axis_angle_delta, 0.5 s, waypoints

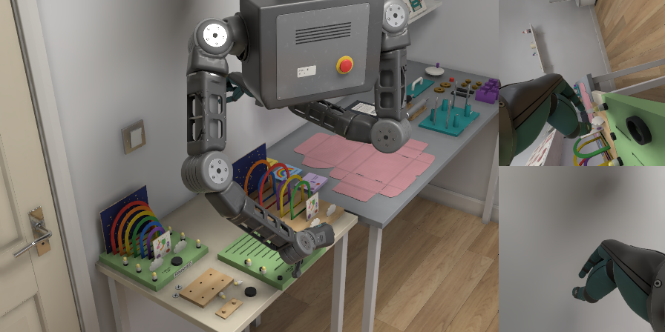R 377 131 403, 51 60 -61, 62 24 75, 11, tips 15 29 124, 15 65 126, 6 44 74, -10 40 66. L -21 -26 77, 89 -15 -42, 16 99 -2, 13, tips 15 -27 124, 15 -67 126, 7 -43 74, -10 -40 66. Base. Camera -1454 685 1244, 82 -29 -50, -35 -94 -3

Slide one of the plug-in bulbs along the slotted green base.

right position: 0.0 0.0 0.0; gripper: 1.1; thumb: 0.0 0.0 0.0; index: 0.0 0.0 0.0; middle: 0.0 0.0 0.0; ring: 0.0 0.0 -0.1
left position: 0.6 8.5 1.6; rotation: 0.32 0.93 -0.20 34.0; thumb: 0.0 0.0 0.0; index: -0.1 0.0 -0.1; middle: 0.0 0.0 0.0; ring: 0.0 0.0 0.0
base: 0.0 0.0 0.0
